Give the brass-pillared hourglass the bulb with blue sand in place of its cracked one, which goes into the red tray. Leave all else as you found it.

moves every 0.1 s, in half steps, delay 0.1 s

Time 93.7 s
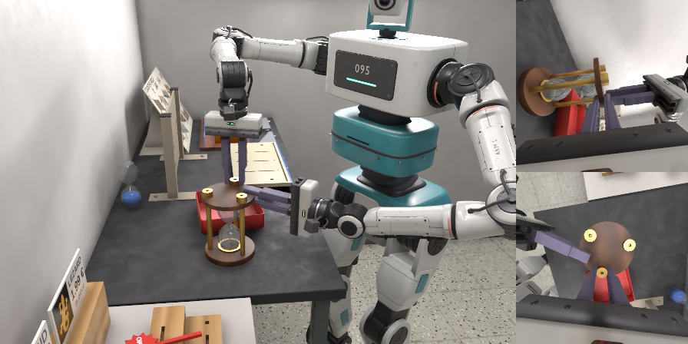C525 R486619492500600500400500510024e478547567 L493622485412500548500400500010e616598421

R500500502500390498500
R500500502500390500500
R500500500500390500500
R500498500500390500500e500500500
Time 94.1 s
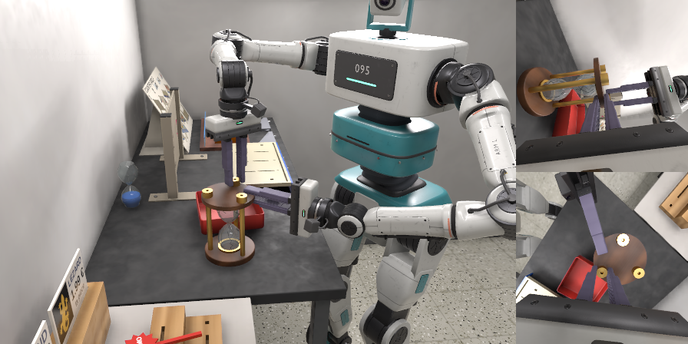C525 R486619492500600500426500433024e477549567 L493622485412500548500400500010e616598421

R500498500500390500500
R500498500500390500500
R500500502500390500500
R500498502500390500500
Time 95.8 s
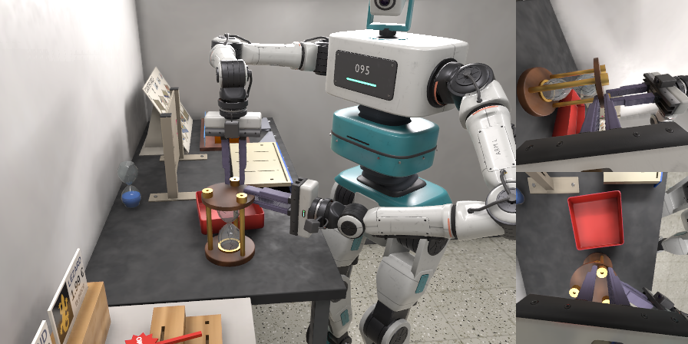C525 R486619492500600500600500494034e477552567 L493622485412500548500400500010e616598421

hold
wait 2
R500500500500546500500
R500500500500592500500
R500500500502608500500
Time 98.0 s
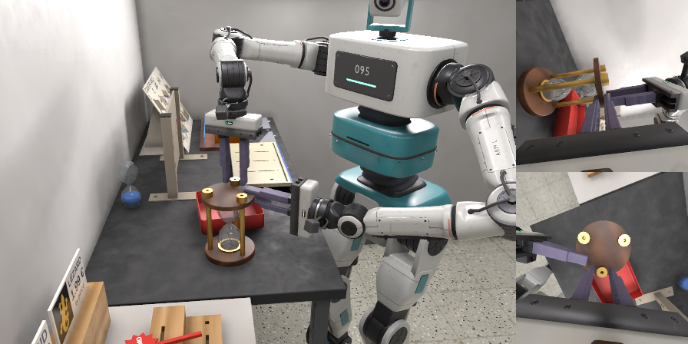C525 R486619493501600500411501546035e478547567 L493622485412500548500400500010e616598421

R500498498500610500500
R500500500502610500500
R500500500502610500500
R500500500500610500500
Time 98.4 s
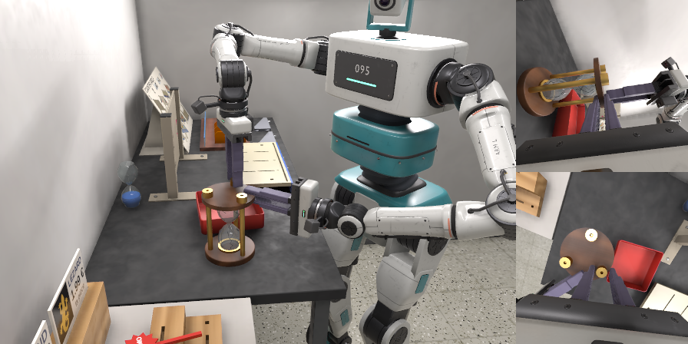C525 R486619492500600500475500597035e478544567 L493622485412500548500400500010e616598421

R500500500500610502500
R500500500500610500500
R502500500500610500500e504484500
R500498500500608500500
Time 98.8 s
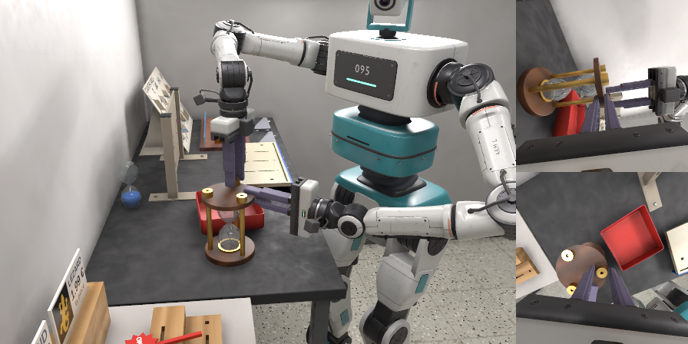C525 R486619492500600500555500583035e479542567 L493622485412500548500400500010e616598421

R500498500500598500500
R500500500500560500500
R500500500500522500500
hold
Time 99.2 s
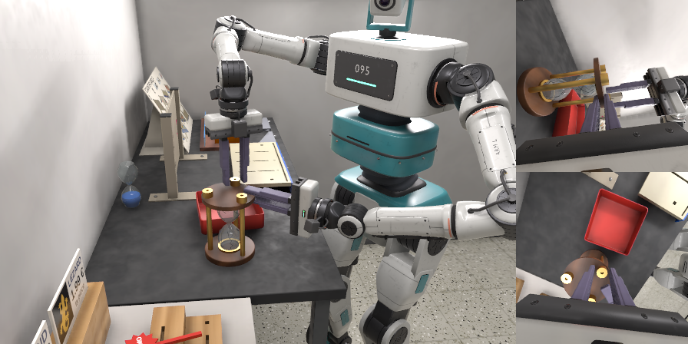C525 R486619492500600500592500540035e479539567 L493622485412500548500400500010e616598421

R500500500500500500465
hold
hold
hold
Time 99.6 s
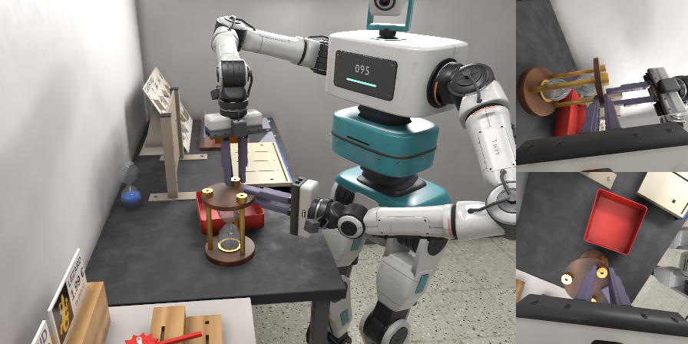C525 R486619492500600500592500539024e479539567 L493622485412500548500400500010e616598421

hold
hold
R500500500500452500500
R500500500500406500500
R500500500500392500500
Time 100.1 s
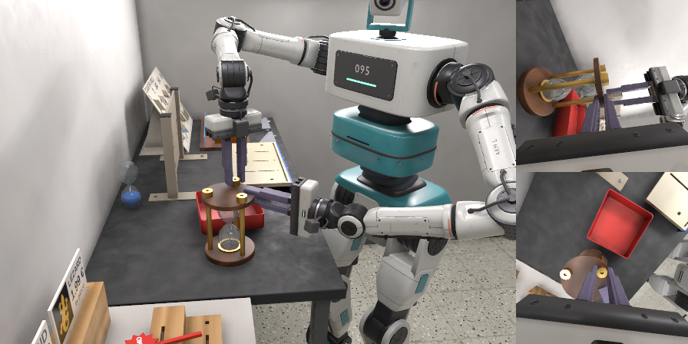C525 R486619492500600500580500561023e479540567 L493622485412500548500400500010e616598421

R500500500500392500500
R500500500500390500500e498506502
R502500502500390500500
R502500502500390500500
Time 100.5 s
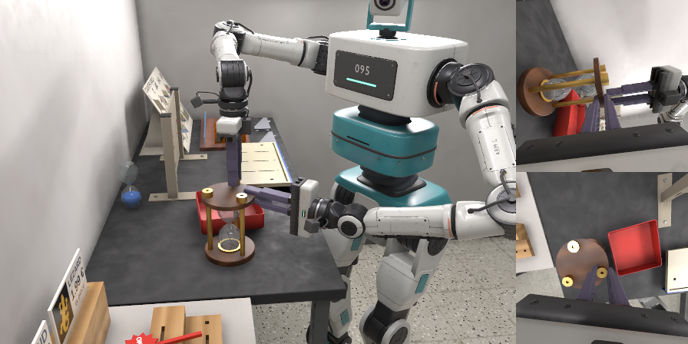C525 R486619492500600500509500600023e478543567 L493622485412500548500400500010e616598421

R502500502500390500500
R500500502500390500500
R500500502500390500500
R500500502500390500500
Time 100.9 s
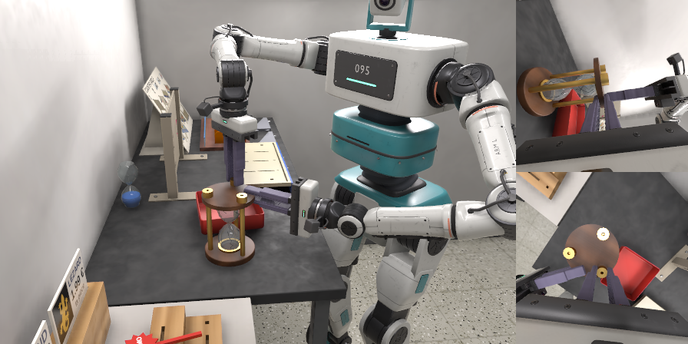C525 R486618492500600500433500574023e478545567 L493622485412500548500400500010e616598421

R500500502500390500500
R500500502500390500500
R500500502500390500500e500502498
R500500502500390500500
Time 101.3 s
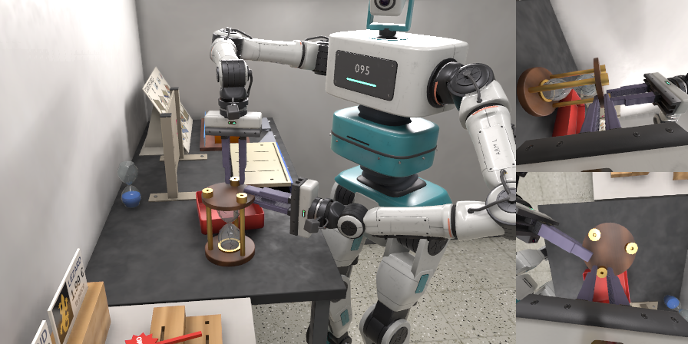C525 R486618492500600500400500500023e478548567 L493622485412500548500400500010e616598421

R500500502500390500500
R500500502500390500500
R500500502500390500500
R498500502500390500500
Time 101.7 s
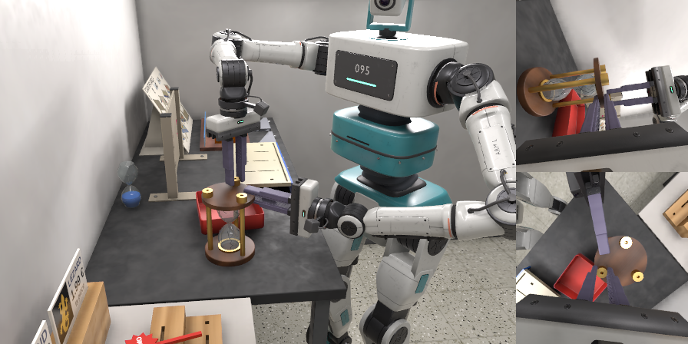C525 R486618492500600500433500426023e477549567 L493622485412500548500400500010e616598421

R498500502500390500500
R498500502500392500500
R498500500500392502500e500500500
R498500500500390502500
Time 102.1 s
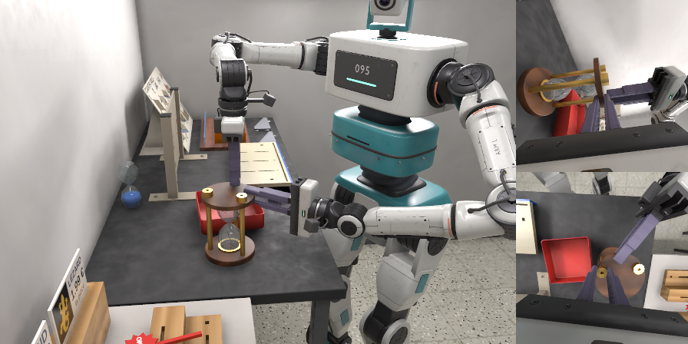C525 R486618492501600500510500400023e477551567 L493622485412500548500400500010e616598421

R498500500500390500500
R498500500500390500500
R500500500500390502500
R500500500500392502500
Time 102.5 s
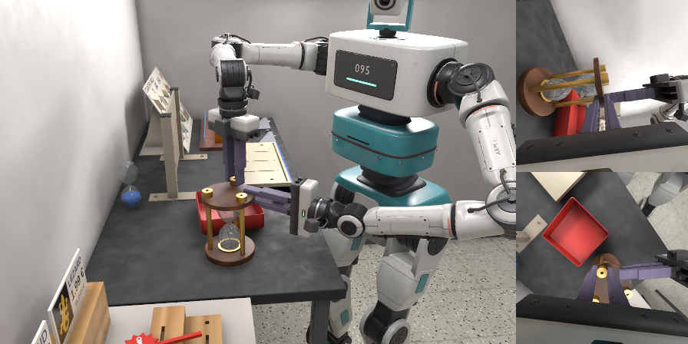C525 R486618492500600500580500440023e477552567 L493622485412500548500400500010e616597421

R500500500500400500500
R500500500500438500500
R500500500500478500500
hold
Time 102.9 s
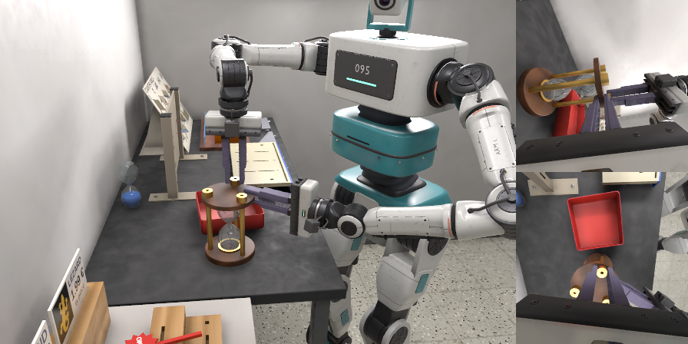C525 R486618492500600500600500494023e477553567 L493622485412500548500400500010e616597421

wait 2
R500496500
R500494500
R500490500
R500488500
R500500500 L500498500
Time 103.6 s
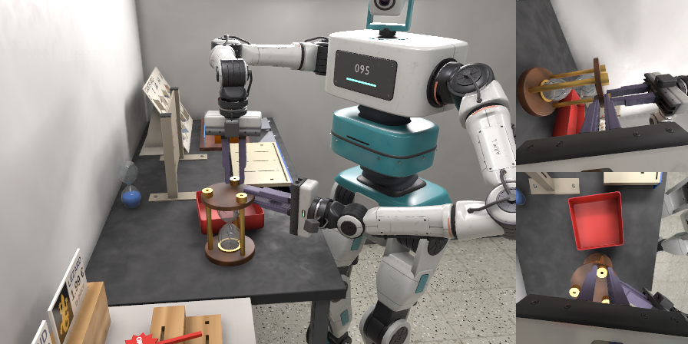C525 R486618492500600500600500495023e477553567 L493622485412500548500400500010e616597421

hold
hold
hold
hold
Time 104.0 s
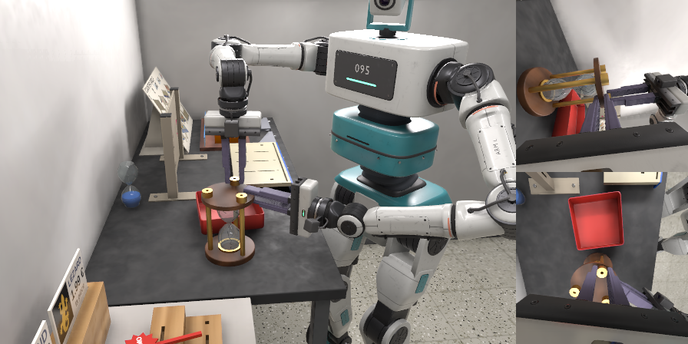C525 R486618492500600500600500494023e477553567 L493622485412500548500400500010e616597421

hold
R502500500500500500512
hold
hold
R500500500
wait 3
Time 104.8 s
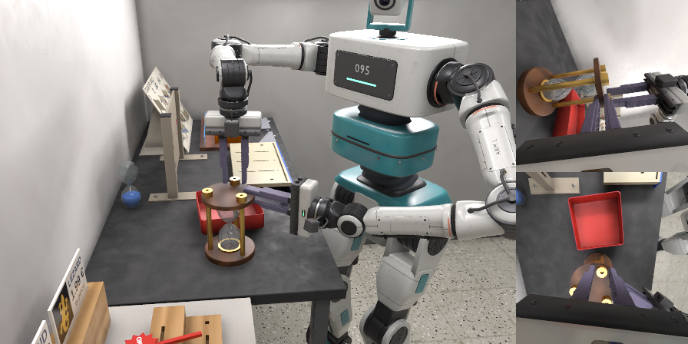C525 R486618492500600500600500494035e477553567 L493622485412500548500400500010e616597421

hold
R500500500500546500500
R500500500500592500500
R500500502500608500500
R500500502500610500500
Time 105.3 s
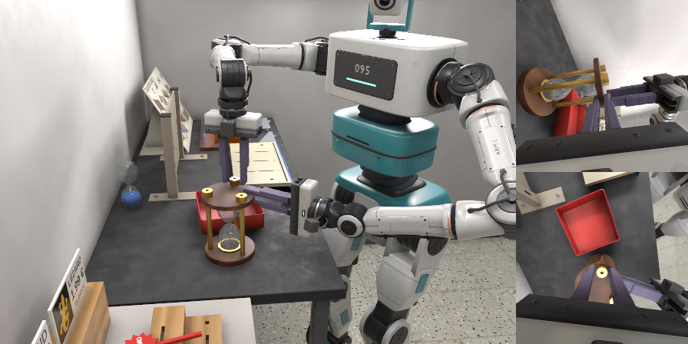C525 R486618492500600500592500462035e477553567 L493622485412500548500400500010e616597421

R500500500500610500500
R502500500500610500500
R502498500500610500500e502488496 L502498500
R500498500500610500500
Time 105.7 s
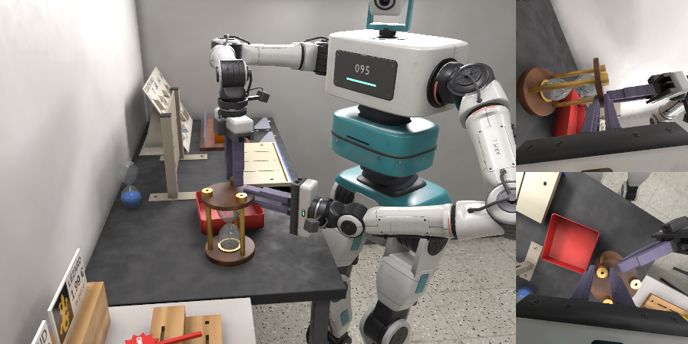C525 R486618493500600500534500406035e477552567 L493622485412500548500400500010e616597421

R500500500500610500500
R500500500500610500500
R500500500500610500500
R500500500500610500500
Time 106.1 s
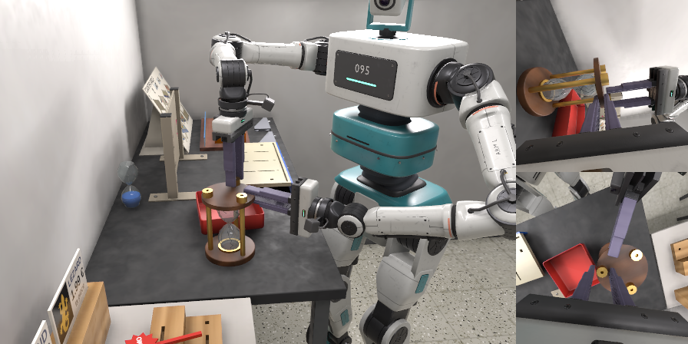C525 R486618492500600500453500412035e477550567 L493622485412500548500400500010e616598421

R500500500500610500500
R502500500500608500500
R502500502500608500500e500490504
R500500502500610500500
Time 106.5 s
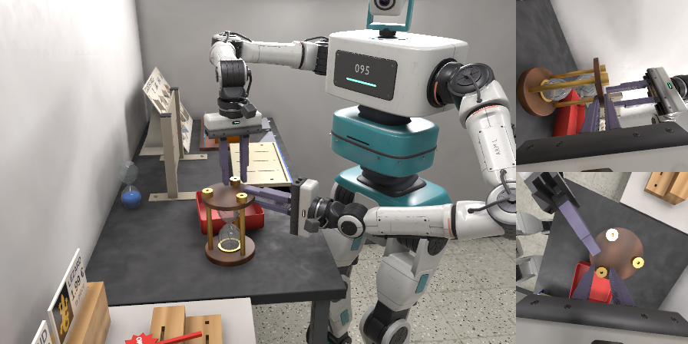C525 R486618492500600500403500475035e477550567 L493622485412500548500400500010e616598421

R500498500500610500500
R500498500500610500500
R500500500500610500500
R500500500500610500500e502486500
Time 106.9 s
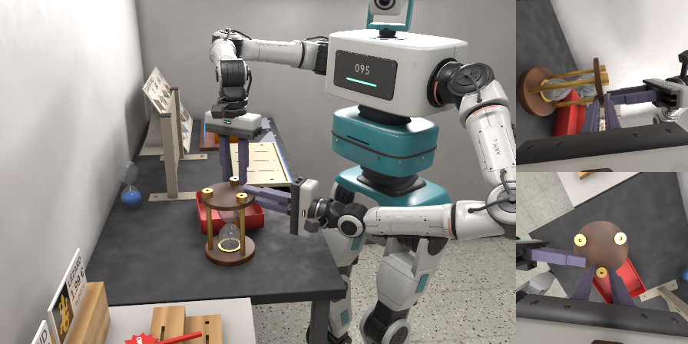C525 R486618493500600500417500555035e477548567 L493622485412500548500400500010e616597421

R500500500500610500500
R502500502500610500500
R500500500500610500500
R500498500502610500500
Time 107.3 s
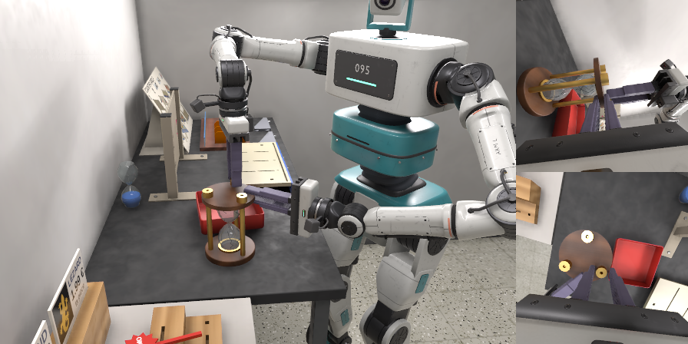C525 R486618493500600499485501599035e478546568 L493622485412500548500400500010e616597421

R500500500502610500500
R500500500500608500500
R502498502500608500500
R500498502500600500500
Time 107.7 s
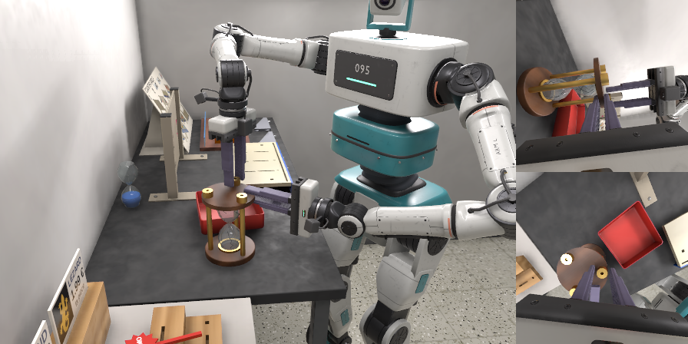C525 R485618492500600500563500578035e478544567 L493622485412500548500400500010e616597421

R500500500500562500500
hold
hold
R500500500500500500465
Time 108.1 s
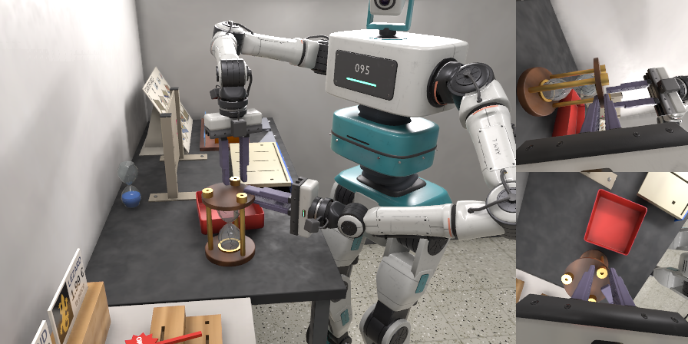C525 R486618493500600500592500540035e478543567 L493622485412500548500400500010e616597421

hold
hold
hold
hold
hold
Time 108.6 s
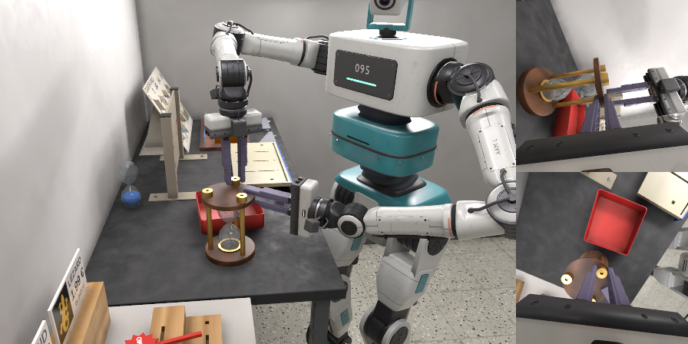C525 R486618493500600500592500540024e478543567 L493622485412500548500400500010e616597421

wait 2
R500500500500454500500e502496498
R500500500500406500500
R500500500500390502500
R500500500500390500500
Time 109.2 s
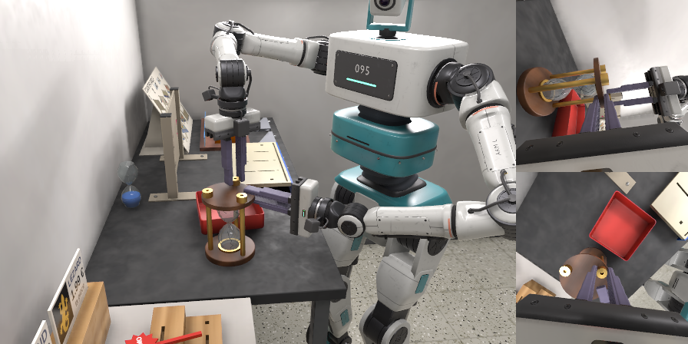C525 R485618493500600500573500569024e478543567 L493622485412500548500400500010e616598421

R500500500500390500500
R500498502500390500500
R502500502500392500500
R502500502500392500500
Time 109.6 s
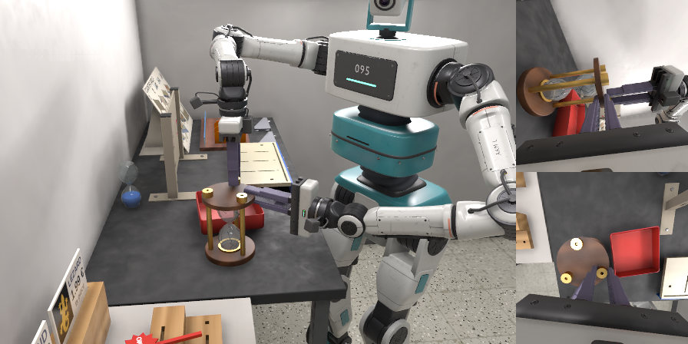C525 R485618492500600500498500600024e478546567 L493622485412500548500400500010e616598421

R500498502500390500500
R500498502500390500500
R500500502500390500500e500500500
R500500502500390500500
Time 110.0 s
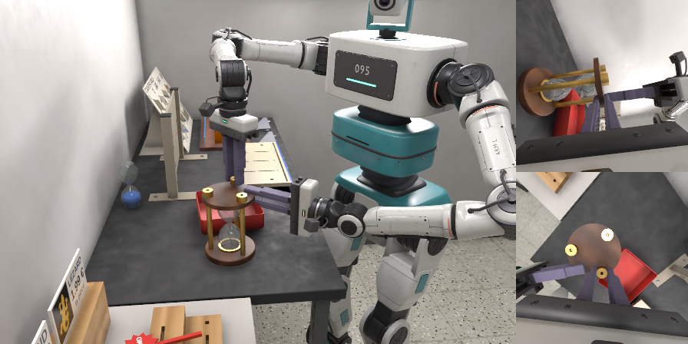C525 R486618492500600500425500566024e477548567 L493622485413501548500400500010e616598421

R500500502500390500500
R498500502500390500500
R498500502500390500500
R498500502500390500500
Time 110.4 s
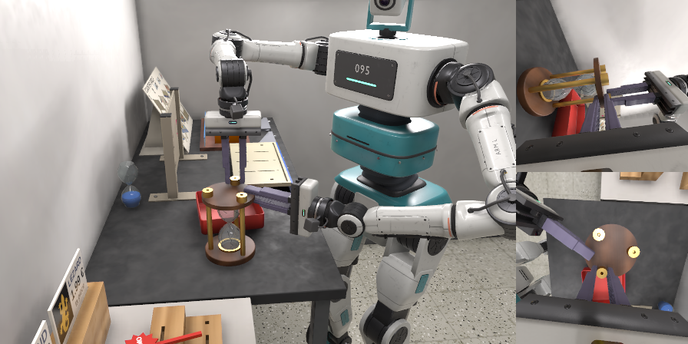C525 R486618492501600500401501489024e477549567 L493622485412501548500400500010e616597421

R498500502500390502500
R498500502500390502500
R498500502500390500500
R496500502500390500500
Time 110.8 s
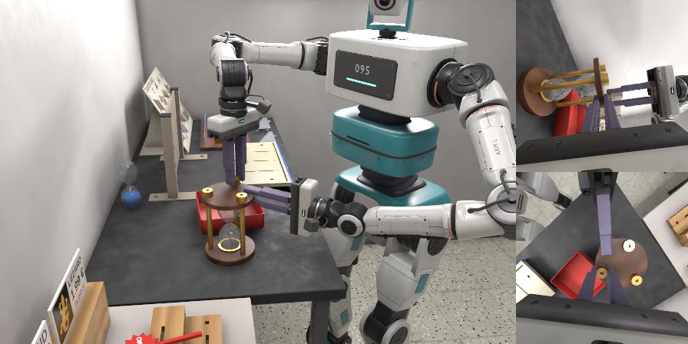C525 R486618492500600500442500419024e477551567 L493622485412501548500400500010e616597421

R498500502500392502500e500498500
R498500500500392502500
R498500500500390500500
R498500500500390500500
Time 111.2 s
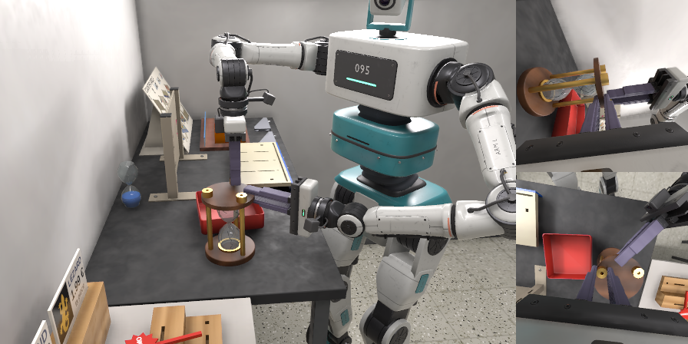C525 R486618493500600500520500402024e477551568 L493622485412500548500400500010e616597421

R498500500500390502500
R498500500500390502500
R498500500500392502500
R500500500500400500500
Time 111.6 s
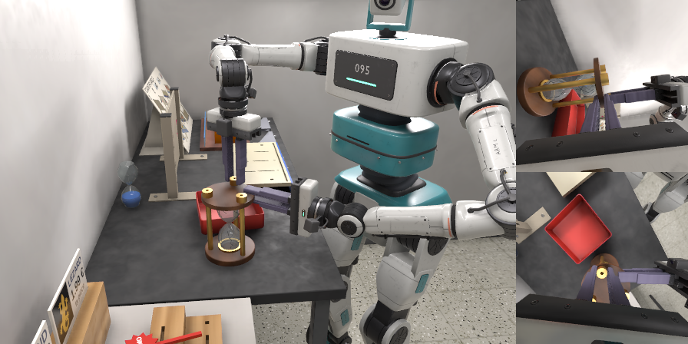C525 R486618493500600500586500450024e477553567 L493622485412500548500400500010e616597421

R500500500500436500500
hold
hold
hold
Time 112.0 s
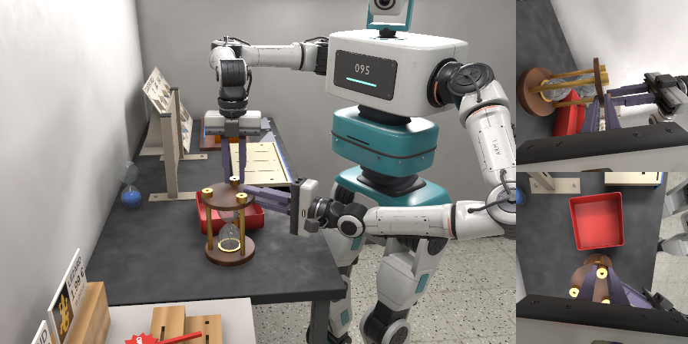C525 R486618493500600500600500496024e477554567 L493622485412500548500400500010e616598421

R500496500
R500494500
R500492500
R500490500
hold
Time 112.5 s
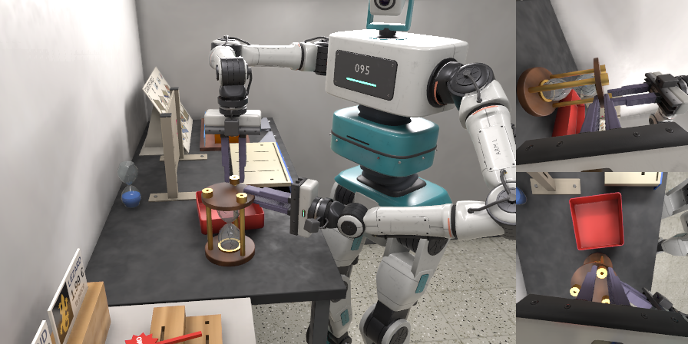C525 R486617493500600500600500495024e477553567 L493622485412500548500400500010e616598421

hold
hold
R502486500
R506474502500506500500
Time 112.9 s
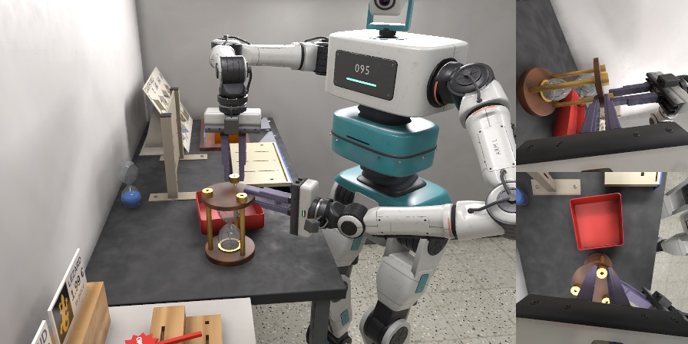C525 R485617493500600500600500495024e477553567 L493622485412500548500400500010e616597421

R525474513500532500500e500476508
R545480524500560500500e499478514
R562488533500582500500
R572496536500596498500
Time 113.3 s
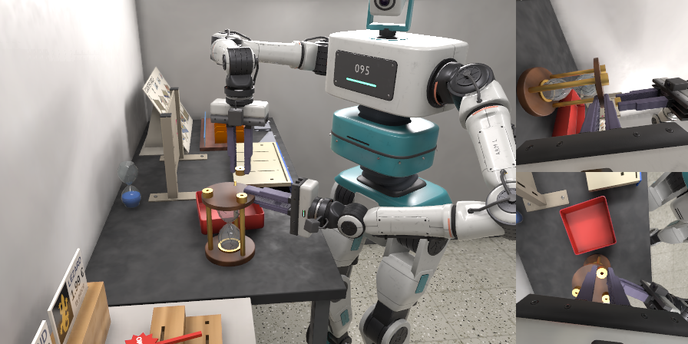C525 R491612495499600500596500472024e477549569 L493622485412500548500400500010e616598421

R574506536502604498500
R570516536502608498500
R558538533500608498500
R546560528500608500500e498510502
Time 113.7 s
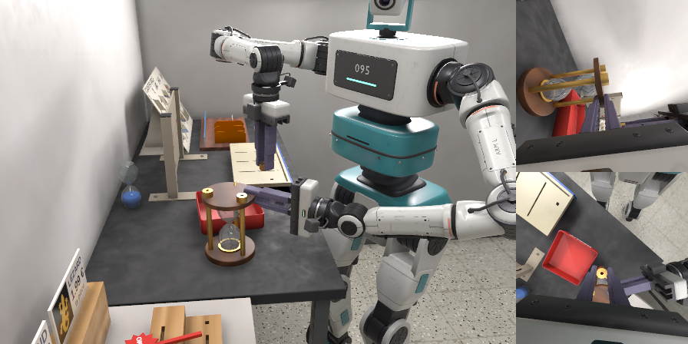C525 R506613503500600500550500413024e476547572 L493622485412500548500400500010e616597421

R533582522500608500500
R527596519500608498500
R523604519500608498500
R521604519500606500500
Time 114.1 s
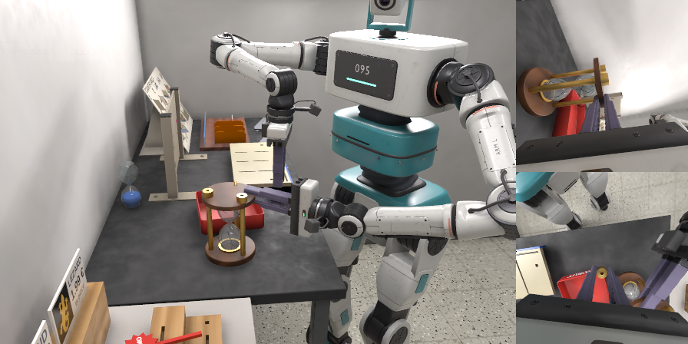C525 R514630508500600500471500404024e476553572 L493622485412500548500400500010e616598421

R519598517500594500500
R517590513498576500500
R508572508498546500500
R502550504
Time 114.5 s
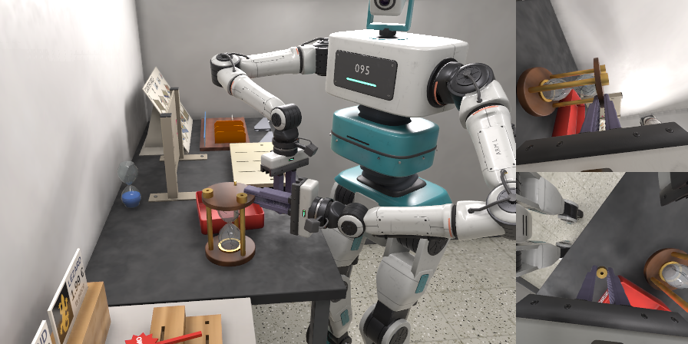C525 R519652512501600500416501445024e476567571 L493622485412500548500400500010e616597421

R500532500500502500500
R500520500500500502513
R500510500
R500502500500500500500
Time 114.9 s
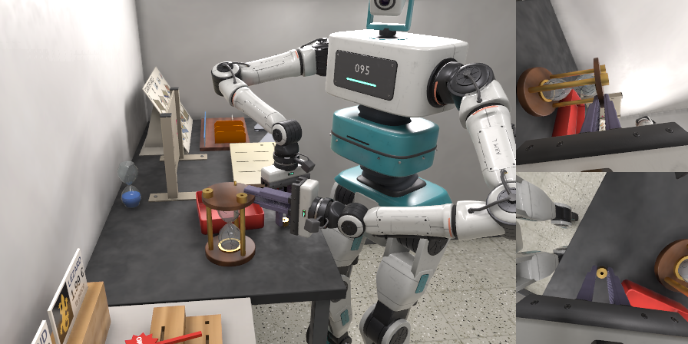C525 R519660512500600500413500452024e477572571 L493622485412500548500400500010e616597421

hold
hold
hold
R500486500
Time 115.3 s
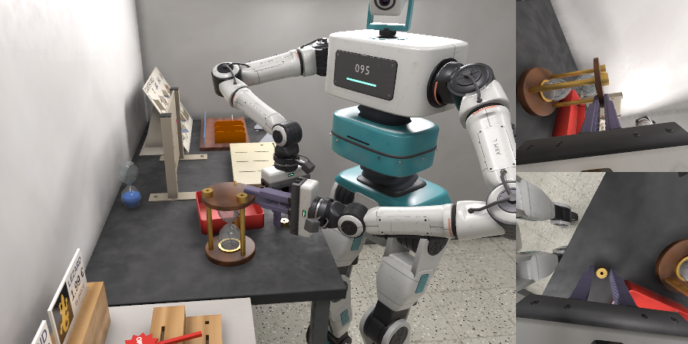C525 R519661512500600500413500452037e477572571 L493622485412500548500400500010e616597421

R500470500500502500500
R500448498500508500500
R498432498500520500500e496460500
R492424492500550500500e494456504
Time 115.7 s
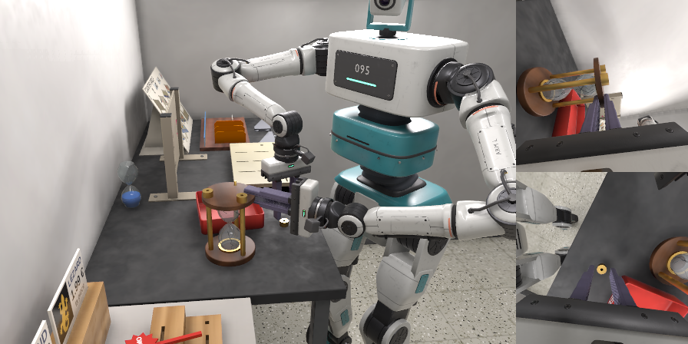C525 R519652512500600500410500456037e476569571 L493622485412500548500400500010e616597421

R487422489500580500500
R483422489502598500500
R483424487502604500500
R483424485500604500500
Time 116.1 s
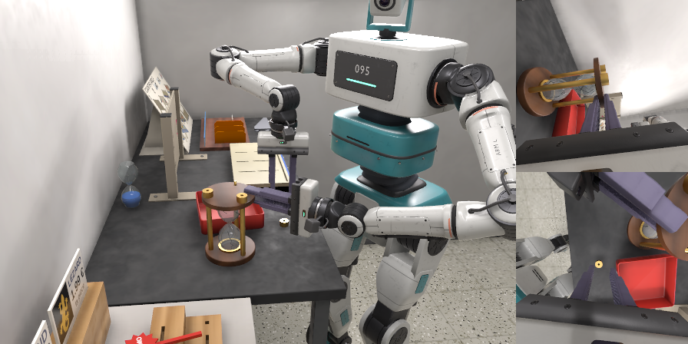C525 R516635510500600500401500516037e475560573 L493622485412500548500400500010e616598421

R483424485500606500500
R483428483500606500500e504454496
R481432479500604500497
R474444467502606500500
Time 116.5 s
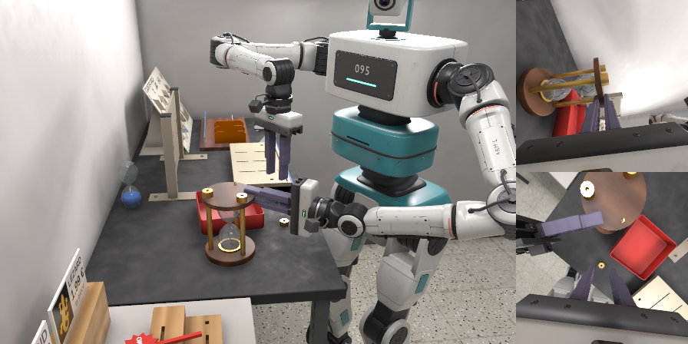C525 R512619506500600499443501582037e476552573 L493622485412500548500400500010e616598421

R469462454502606500500
R461480438500604500500
R456492426500604502500
R452498421500606502500
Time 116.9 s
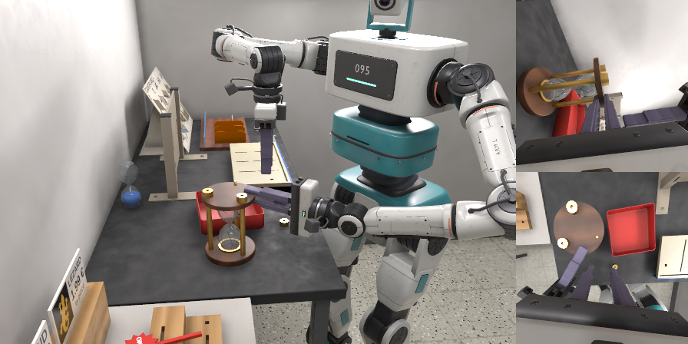C525 R504611494501600500519500598037e478546567 L493622485412500548500400500010e616598421

R451500419500606502500
R451500419498604502500
R454504424498596502500
R469520450498564502500
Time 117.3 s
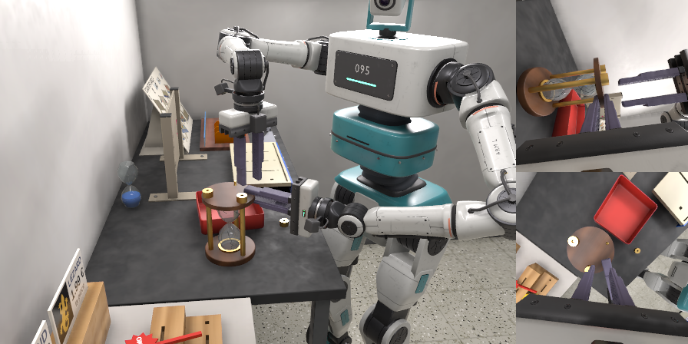C525 R494611477500600501583499555034e483545553 L493622485412500548500400500010e616598421

R485538475498532502500
R493538490
R498528498498502500466
R500516500
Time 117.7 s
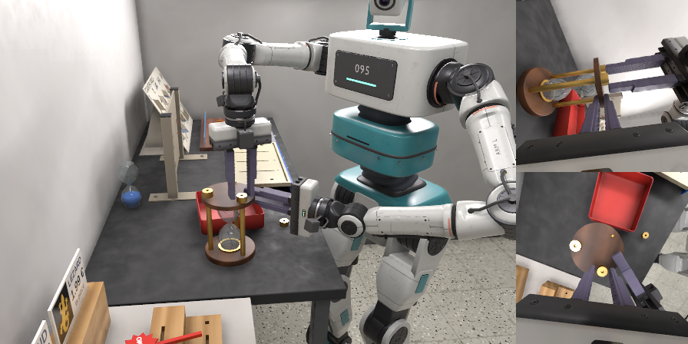C525 R491618472500600500594500535026e486548547 L493622485412500548500400500010e616598421

hold
hold
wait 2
R498512500500454500500
R498512500500408500500
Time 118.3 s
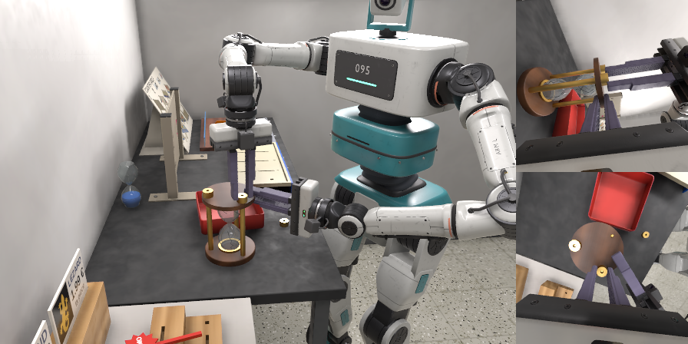C525 R491618472500600500594500535024e486549547 L493622485412500548500400500010e616597421

R498512500500390500500
R498512500500388500500
R498510500500388500500
R498510500500388500500
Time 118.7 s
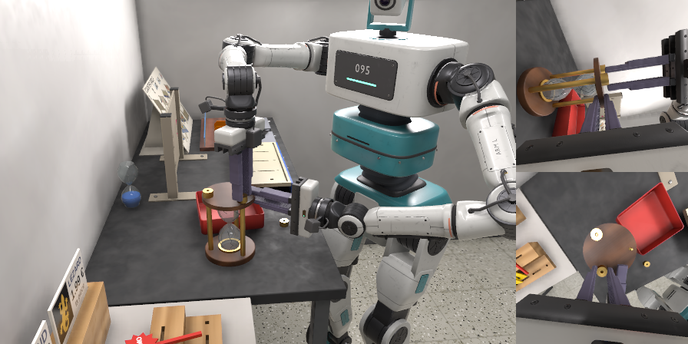C525 R491618472500600500545500589024e486550547 L493622485412500548500400500010e616598421

R498510502500388500500
R498510502500388500500
R498510502500388500500
R498510502500388500500
